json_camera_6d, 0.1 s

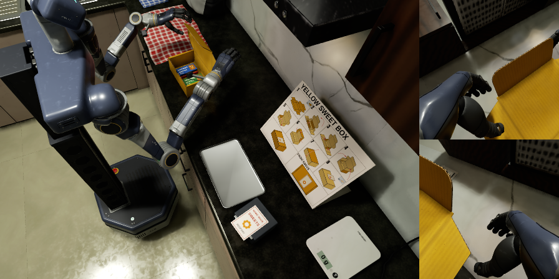R 89 -353 1243, 44 -27 86, 31 -85 -42, 70, tips 15 4 124, 21 89 125, 4 90 126, -13 90 122, -27 88 109. L -120 -563 1364, 84 30 45, -54 45 71, 68, tips 15 -4 124, 21 -86 126, 4 -89 125, -13 -90 122, -27 -92 108. Base. Camera 1067, 0 -54 -84
{"right": {"position": [0.089, -0.353, 1.243], "rotation": [-0.843, -0.450, 0.294, 0.306, -0.852, -0.424], "gripper": 0.070, "thumb": [0.015, 0.004, 0.124], "index": [0.021, 0.089, 0.125], "middle": [0.004, 0.090, 0.126], "ring": [-0.013, 0.090, 0.122], "little": [-0.027, 0.088, 0.109]}, "left": {"position": [-0.120, -0.563, 1.364], "rotation": [-0.013, 0.842, -0.539, -0.539, 0.448, 0.713], "gripper": 0.068, "thumb": [0.015, -0.004, 0.124], "index": [0.021, -0.086, 0.126], "middle": [0.004, -0.089, 0.125], "ring": [-0.013, -0.090, 0.122], "little": [-0.027, -0.092, 0.108]}, "base": [0.000, 0.000, 0.000]}

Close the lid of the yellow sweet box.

{"right": {"position": [0.089, -0.353, 1.242], "rotation": [-0.843, -0.450, 0.294, 0.307, -0.852, -0.425], "gripper": 0.071, "thumb": [0.015, 0.004, 0.124], "index": [0.021, 0.090, 0.125], "middle": [0.004, 0.090, 0.126], "ring": [-0.013, 0.090, 0.122], "little": [-0.028, 0.092, 0.108]}, "left": {"position": [-0.112, -0.600, 1.391], "rotation": [-0.044, 0.841, -0.540, -0.568, 0.423, 0.706], "gripper": 0.070, "thumb": [0.015, -0.005, 0.124], "index": [0.021, -0.089, 0.126], "middle": [0.004, -0.090, 0.125], "ring": [-0.013, -0.089, 0.122], "little": [-0.027, -0.092, 0.109]}, "base": [0.000, 0.000, 0.000]}
